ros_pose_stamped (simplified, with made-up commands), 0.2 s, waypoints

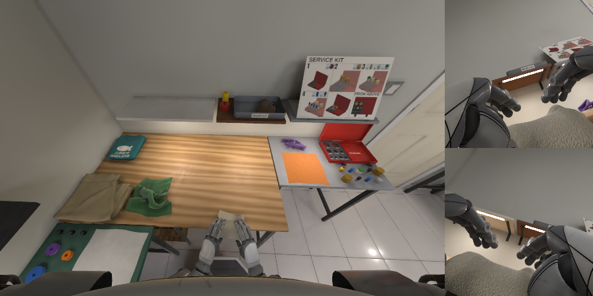R 308 -74 2, 79 38 -48, 53 -3 85, 99, tips 9 -6 134, 25 109 135, 7 108 136, -11 109 132. L 315 1 5, 76 -45 -48, -53 2 -85, 99, tips 9 7 133, 25 -109 136, 7 -109 136, -11 -109 131. Base. Head 0 48. Camera 130 0 837, 67 0 -74, 0 -100 0
right_pose: {position: {x: 0.3081, y: -0.0738, z: 0.0021}, orientation: {x: 0.548, y: 0.664, z: 0.461, w: 0.215}}
right_gripper: {position: 0.0988}
right_thumb: {thumb_x: 0.0093, thumb_y: -0.0064, thumb_z: 0.1339}
right_index: {index_x: 0.0253, index_y: 0.1087, index_z: 0.1355}
right_middle: {middle_x: 0.0068, middle_y: 0.1085, middle_z: 0.1357}
right_ring: {ring_x: -0.0115, ring_y: 0.1089, ring_z: 0.1318}
left_pose: {position: {x: 0.3147, y: 0.0012, z: 0.0054}, orientation: {x: -0.516, y: 0.688, z: -0.472, w: 0.195}}
left_gripper: {position: 0.0994}
left_thumb: {thumb_x: 0.0092, thumb_y: 0.0069, thumb_z: 0.1333}
left_index: {index_x: 0.0247, index_y: -0.1085, index_z: 0.1357}
left_middle: {middle_x: 0.0066, middle_y: -0.1089, middle_z: 0.1356}
left_ring: {ring_x: -0.0115, ring_y: -0.1091, ring_z: 0.1315}
base: {forward: 0.0000, left: 0.0000, turn_left: 0.000}
head: {pan: -0.002, tilt: 0.839}

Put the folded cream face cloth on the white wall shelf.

right_pose: {position: {x: 0.3168, y: -0.0750, z: 0.0026}, orientation: {x: 0.547, y: 0.664, z: 0.461, w: 0.215}}
right_gripper: {position: 0.0992}
right_thumb: {thumb_x: 0.0091, thumb_y: -0.0071, thumb_z: 0.1332}
right_index: {index_x: 0.0253, index_y: 0.1086, index_z: 0.1355}
right_middle: {middle_x: 0.0067, middle_y: 0.1086, middle_z: 0.1357}
right_ring: {ring_x: -0.0114, ring_y: 0.1091, ring_z: 0.1318}
left_pose: {position: {x: 0.3234, y: 0.0001, z: 0.0058}, orientation: {x: -0.516, y: 0.688, z: -0.471, w: 0.195}}
left_gripper: {position: 0.0997}
left_thumb: {thumb_x: 0.0088, thumb_y: 0.0074, thumb_z: 0.1341}
left_index: {index_x: 0.0246, index_y: -0.1081, index_z: 0.1359}
left_middle: {middle_x: 0.0066, middle_y: -0.1091, middle_z: 0.1356}
left_ring: {ring_x: -0.0114, ring_y: -0.1096, ring_z: 0.1314}
